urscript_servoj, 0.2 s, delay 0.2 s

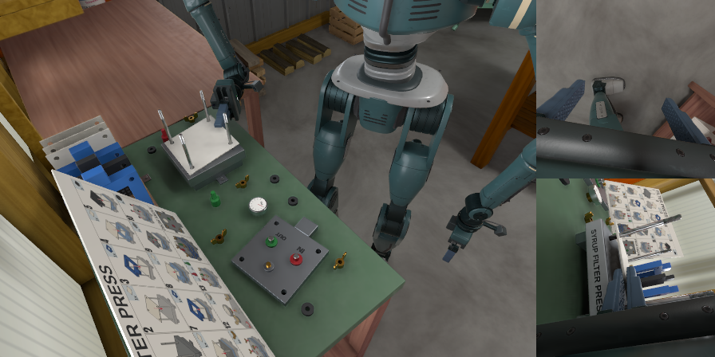R joints 41 84 -123 114 -98 -72 -113, 302 -344 934, 95 31 -7, 9 -4 99, 6. L joints 6 34 -94 50 -162 15 -24, 97 327 495, -1 -1 -100, 99 -17 -1, 110. Torso joints 488. Camera 853 134 1533, -55 -35 -75, -46 88 -7
servoj([0.7189, 1.4700, -2.1498, 1.9911, -1.7051, -1.2603, -1.9665]) # right
rq_move(241) # right
servoj([0.1121, 0.6011, -1.6341, 0.8665, -2.8235, 0.2657, -0.4258]) # left
rq_move(0) # left
set_torso([0.488])

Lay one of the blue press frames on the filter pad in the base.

servoj([0.6759, 1.5324, -2.1685, 2.0547, -1.7380, -1.3046, -1.9617]) # right
rq_move(237) # right
servoj([0.1124, 0.6007, -1.6348, 0.8654, -2.8226, 0.2650, -0.4261]) # left
